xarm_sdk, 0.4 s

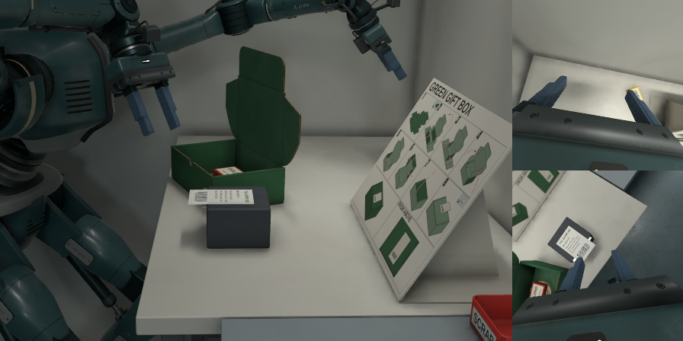R 382 -200 209, 47 -18 -87, -34 -94 1, 50. L 687 412 235, 55 21 -81, 36 -93 -1, 108. Base. Camera 902 -1200 487, -31 90 -30, 94 33 2
right.set_servo_cartesian([381.8, -199.9, 209.3, 179.5, -29.9, -19.6])
right.set_gripper_position(387)
left.set_servo_cartesian([686.9, 412.4, 235.2, -179.6, -35.8, 20.6])
left.set_gripper_position(832)
base.move(0.0, 0.0, 0.0)

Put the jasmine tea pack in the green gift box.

right.set_servo_cartesian([382.1, -199.9, 209.2, 179.5, -29.9, -19.6])
left.set_servo_cartesian([687.1, 412.3, 235.1, -179.7, -35.9, 20.6])
base.move(23.4, 39.0, -3.8)
